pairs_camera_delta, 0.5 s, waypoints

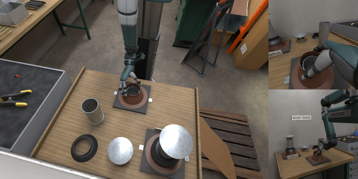R -8 -1 788, 42 86 30, -77 51 -37, 96, tips 15 -9 124, 21 103 125, 4 104 125. Base. Camera 729, 1 -57 -82

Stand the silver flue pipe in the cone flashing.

position x=-7 y=-59 z=-33 rotation rx=-0.3 ry=+1.4 rz=+1.4 thumb thumb_x=+0 thumb_y=+0 thumb_z=+0 index index_x=+0 index_y=+0 index_z=+0 middle middle_x=+0 middle_y=+0 middle_z=+0
